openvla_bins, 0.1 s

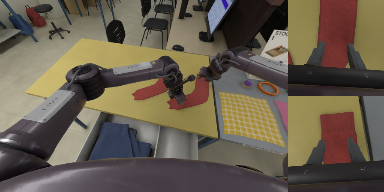R 397 -118 747, 15 13 98, 94 27 -19, 45. L 208 20 654, 41 42 81, 26 80 -55, 45. Base. Head 0 55. Camera 739, 0 -57 -82

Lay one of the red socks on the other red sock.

128 129 129 128 128 128 104 128 129 129 128 128 128 104 128 128 128 128 128
